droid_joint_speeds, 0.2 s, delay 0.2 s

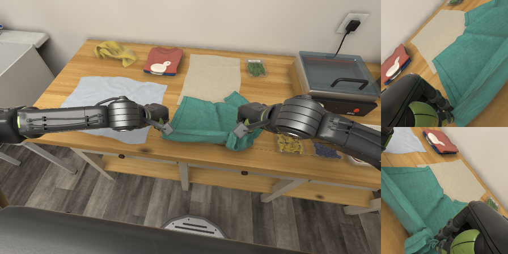R joints 59 47 -70 132 41 -80 55, 414 -106 965, -1 -1 -100, 92 40 -1, 0, tips 15 43 124, 23 53 127, 3 48 126, -13 47 121, -28 49 110. L joints 61 55 -85 127 32 -66 67, 428 156 901, -1 -1 -100, -97 24 0, 0, tips 17 -45 125, 21 -57 127, 4 -45 125, -12 -47 122, -28 -49 110. Torso joints 470. Base. Head 8 56. Camera 106 10 1427, 55 8 -83, 14 -99 0

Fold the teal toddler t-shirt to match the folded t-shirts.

[-0.04, -0.12, -0.01, -0.31, -0.13, 0.08, 0.01, 1.00, 0.000, 0.000, 0.000, 0.000, 0.000, 0.000, 0.000, 0.000, 0.000, 0.000, 0.000, 0.000, 0.000, 0.000, 0.000, 0.01, -0.07, 0.01, -0.14, 0.03, 0.05, -0.06, 1.00, 0.000, 0.000, 0.000, 0.000, 0.000, 0.000, 0.000, 0.000, 0.000, 0.000, 0.000, 0.000, 0.000, 0.000, 0.000, 0.000, 0.000, 0.000, 0.00, 0.00, 0.00]
